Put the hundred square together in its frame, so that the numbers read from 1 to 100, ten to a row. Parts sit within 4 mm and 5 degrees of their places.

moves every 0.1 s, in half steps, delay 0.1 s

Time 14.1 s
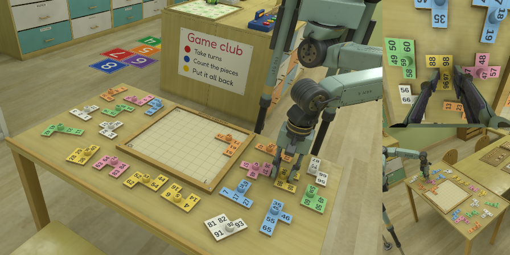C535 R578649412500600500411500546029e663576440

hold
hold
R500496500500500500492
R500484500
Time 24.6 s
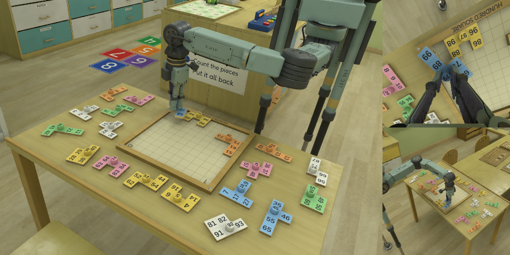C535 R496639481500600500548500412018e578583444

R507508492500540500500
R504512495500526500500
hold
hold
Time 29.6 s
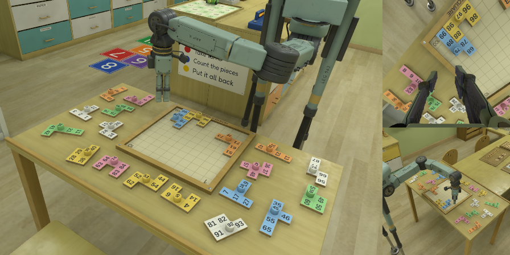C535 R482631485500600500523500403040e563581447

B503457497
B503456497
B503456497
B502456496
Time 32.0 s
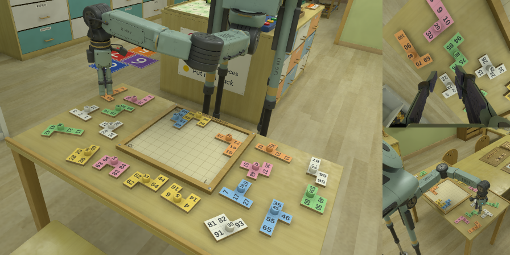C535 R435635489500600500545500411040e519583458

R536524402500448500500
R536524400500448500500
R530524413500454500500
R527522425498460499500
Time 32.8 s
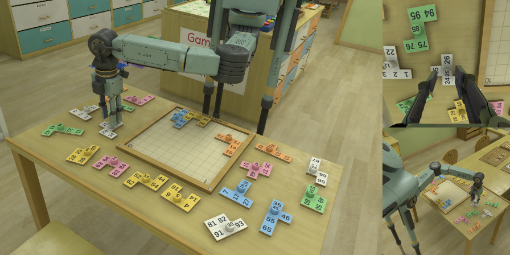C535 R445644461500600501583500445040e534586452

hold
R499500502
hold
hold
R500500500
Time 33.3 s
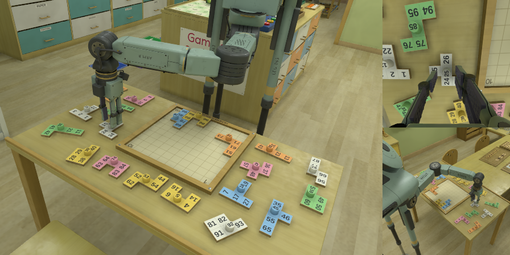C535 R445645461500600500583500445040e534587451

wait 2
R500516500500498500473
R502530501500496500500
R502526501
R501510498
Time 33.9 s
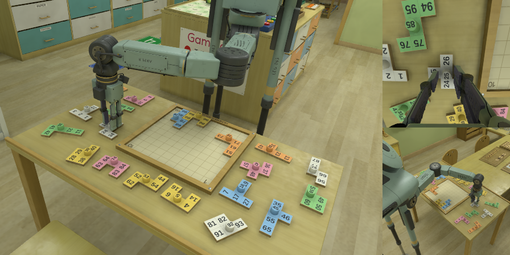C535 R445649461500600500584500446026e535589451

hold
hold
hold
R500498500500500500492
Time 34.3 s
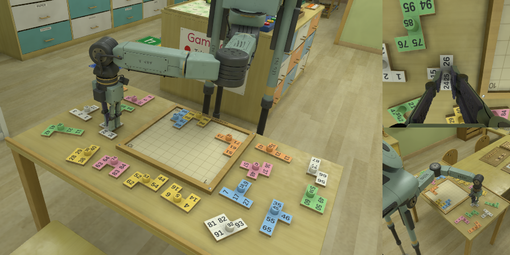C535 R445649461500600500584500446019e535589451

R500484500
R502468501500498500500
R512456495500492500500
R524454489500482500500
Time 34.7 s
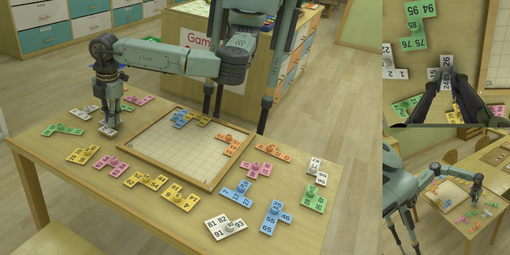C535 R445645461500600500585500447019e535587451

R547464476500464500500
R568482468501448498500
R585494459501434498500
R595498455501428498500
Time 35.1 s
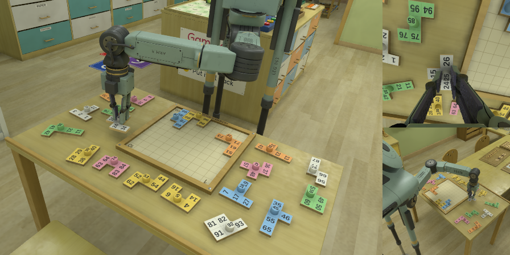C535 R456639456500600500596500473019e544583450

R597500456500426500500e595502497
R594500457500428500500
R595500455501428498500
R595500455501428498500
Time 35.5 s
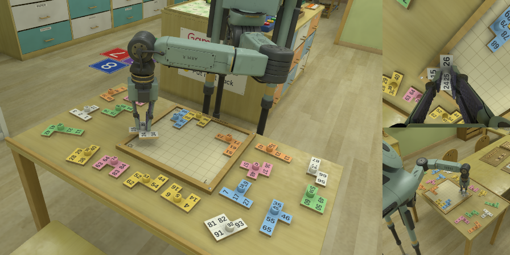C535 R476639446499600500597501525019e564583449

R595500455501428498500
R595502455500428500500
R585502459500434500500
R571502467501444498500
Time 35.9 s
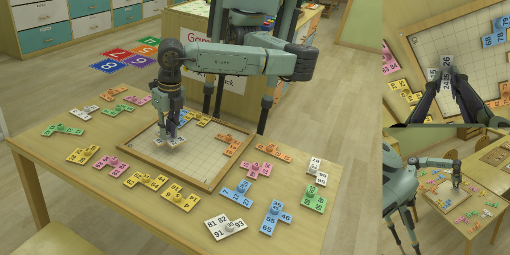C535 R497639436499600500568501574019e586582454

R549508477501462498500
R532512485501476498500
R515510492
hold
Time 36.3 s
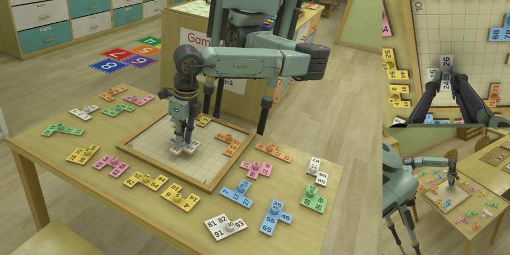C535 R504640432500600501552499586019e591582455

R500500500498500499500
hold
hold
hold
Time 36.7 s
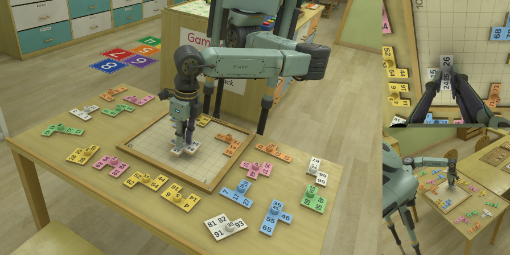C535 R505641432500600500552500586019e592582456

hold
R500514500
R500528500500498500500
R500530500
R500522500
R500516500
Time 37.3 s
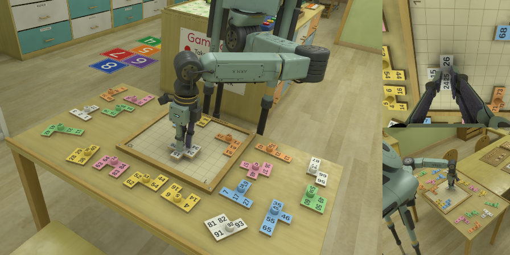C535 R505645432500600500551500586019e592584455

R500514500
hold
hold
hold
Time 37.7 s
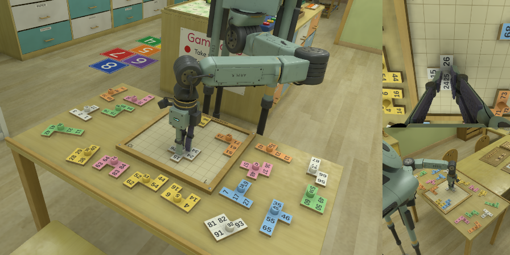C535 R505647432500600500551500586019e592585455

R500502500500500500521
hold
hold
hold
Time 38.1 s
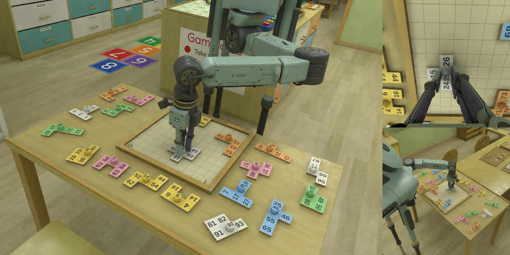C535 R505648432500600500551500586025e592585455

hold
hold
R500492500
R500480500
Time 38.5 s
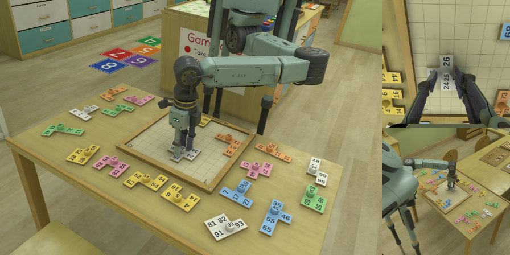C535 R505648432500600500551500586040e592585455

R500472494
R499474481
R498482458502502501500
R498492430
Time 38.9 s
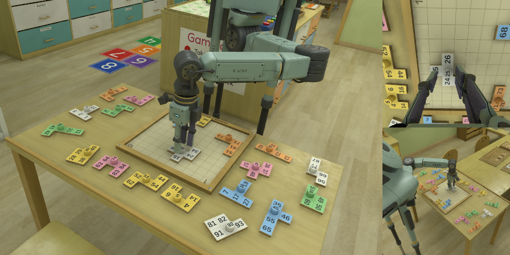C535 R505643430500600500551500586040e591583455

R498498410500504500500
R499502399
R497500391498504499500
R498502389498504501500
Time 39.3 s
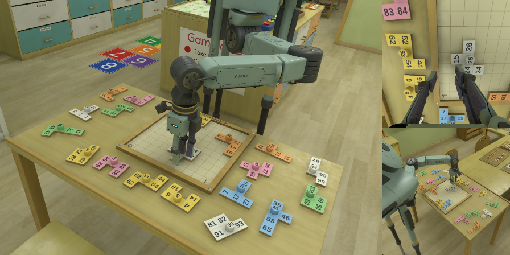C535 R504642411500600501553499585040e582584452

R499502393498504501500
R500502404
R497504426498502499500
R498510449
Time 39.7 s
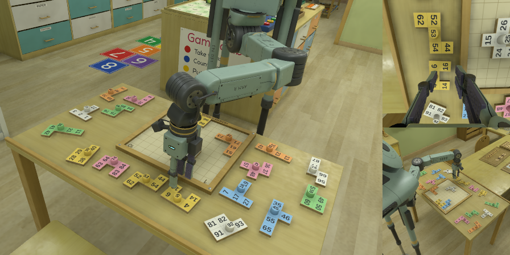C535 R503642392500600501555499584040e573585450

R500514473
R502514488
R499508498
hold
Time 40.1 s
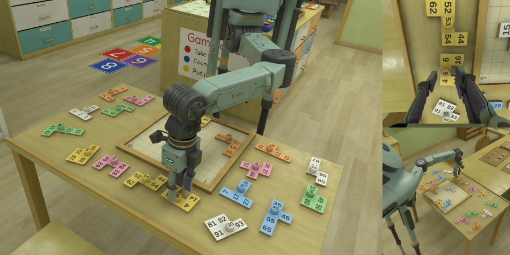C535 R503644385500600501555499583040e567586449

hold
hold
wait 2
R500516500500504500473
R501530498500506500500
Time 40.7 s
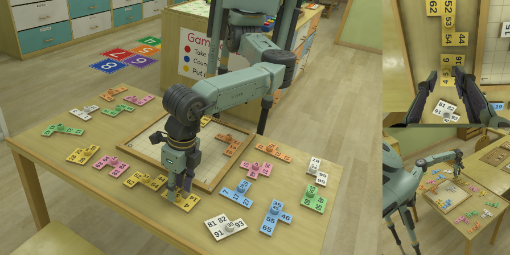C535 R503645385500600500555500583040e567587449

R501528498
R500510500500502500500
hold
hold
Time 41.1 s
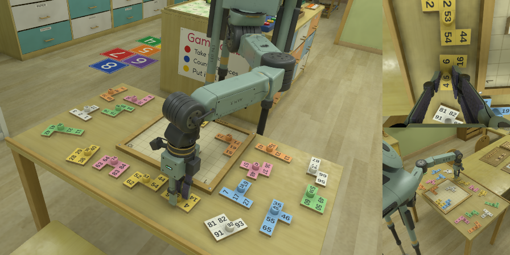C535 R503649385500600500558500582020e567589449

hold
R500496500
R500484500500500500492
R499468502
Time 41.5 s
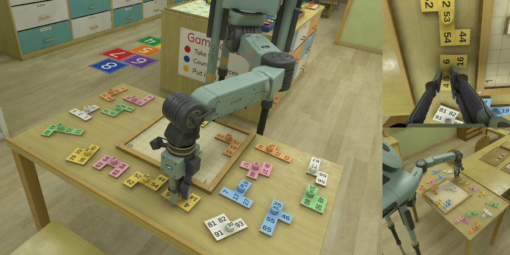C535 R503649385500600500558500582019e567588449

R498456512
R494452525500498500500
R491466552500496500500
R485480577500494500500
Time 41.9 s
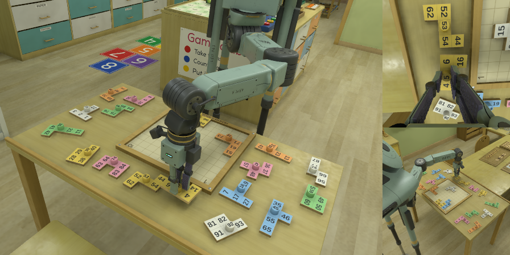C535 R503641388500600500557500582019e569584449

R481494597502494501500
R480498602502494501500e538502507
R482502595502494501500e531502507
R483504583e520502504
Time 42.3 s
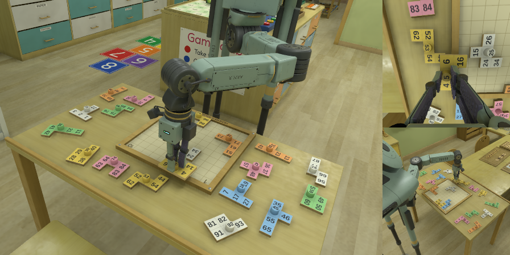C535 R499639408500600499553501584019e579582452

R489508557502496501500
R491512537
R497512516
hold
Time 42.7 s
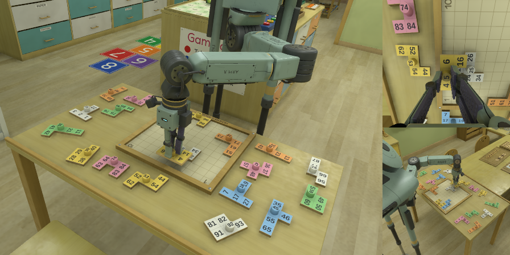C535 R497640419500600499552501586019e581583452

R500500500
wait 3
R500500500
hold
hold
R500516500
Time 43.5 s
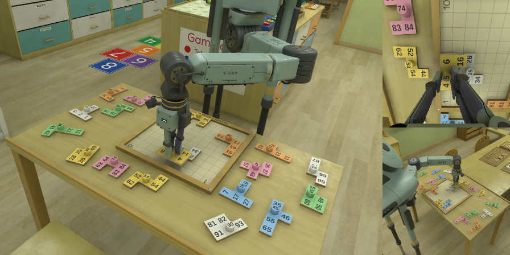C535 R497641419500600500552500586019e581583452

R502530499500498500500
R502532499
R500522500
R498516501
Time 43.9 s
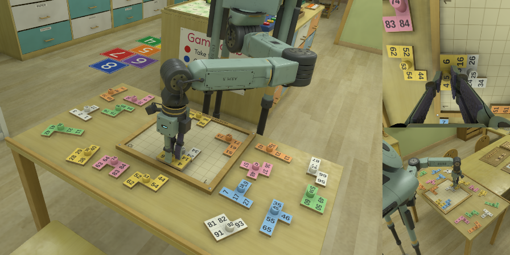C535 R497646419500600500551500586019e582585452

R498514501
R500508500
hold
hold
R500502500500500500521
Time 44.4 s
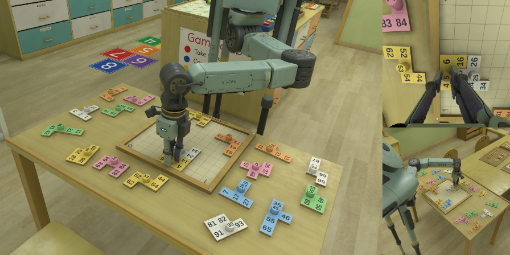C535 R497648419500600500551500586019e581586452

hold
hold
hold
hold
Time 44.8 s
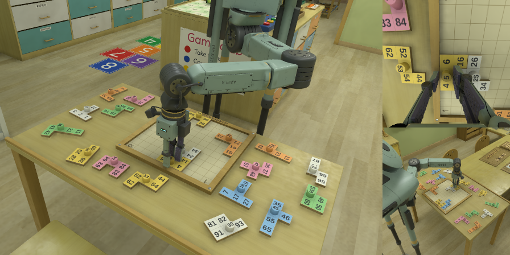C535 R497648419500600500551500586035e581587452

hold
R500492500
R500480500
R494472498
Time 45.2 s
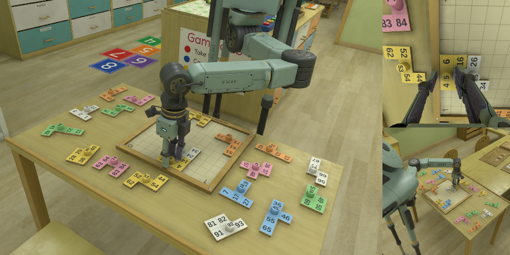C535 R497647419500600500551500586040e581586452

R484472499
R465480500
R440490497501498498500
R422498495
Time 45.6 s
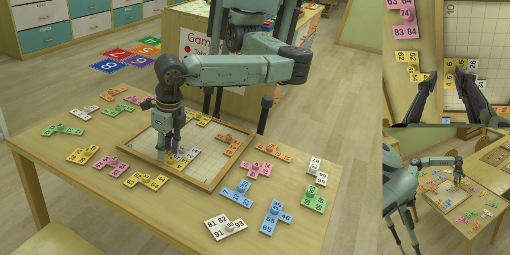C535 R492642419500600500551500586040e578584451

R409500496500498500500
R406500495
R404500494499498502500
R409502496
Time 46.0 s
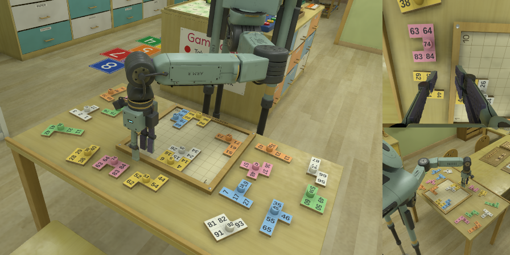C535 R473642418500600501549499587040e561583449

R421502497498498499500
R438504498498498499500
R457510497
R478514497
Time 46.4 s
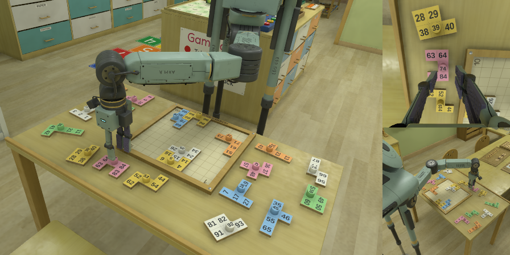C535 R458643418501600501548499588040e541584450

R492512498
R500508500
hold
hold
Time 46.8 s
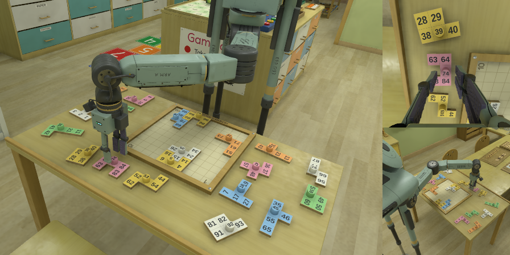C535 R457645417501600500548500588040e540585450

hold
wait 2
R498516499500498500473
R499530498500496500500
R501528498
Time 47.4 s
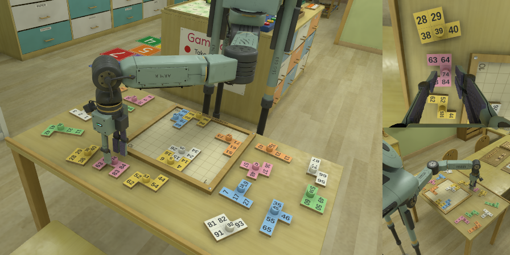C535 R456648417500600500547500588035e540587450

hold
hold
hold
hold
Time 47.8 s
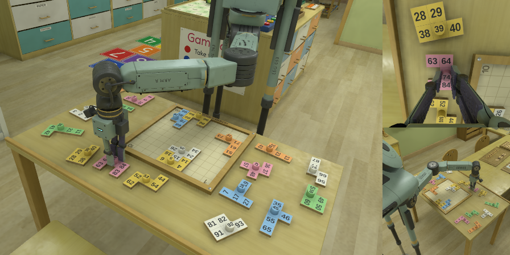C535 R457649417500600500547500588019e541588450

R500496500500500500492
R500484500
R502468501
R510454507500494500500
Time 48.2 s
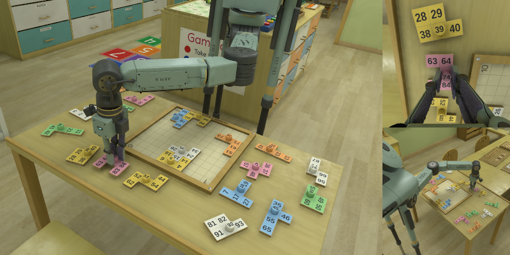C535 R457646417500600500547500588019e541586450

R525452516500484500500
R550464530500470500500
R573482543500458500500
R591494552502448501500
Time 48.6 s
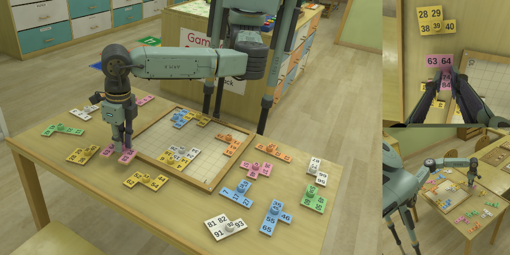C535 R464639421500600499533501594019e547582450

R597498558502442501500
R601500562502440499500
R602502562502438499500
R603500560502440499500e607494526
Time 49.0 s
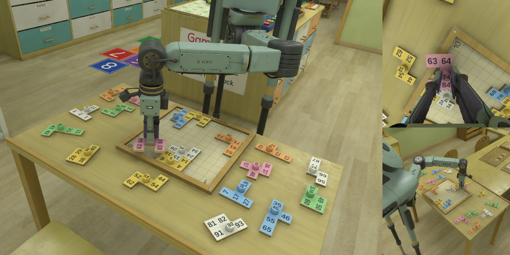C535 R483639433499600499494501600019e570579450

R602500562502438499500
R602500562502438499500
R602500562502438499500
R602500562502440501500
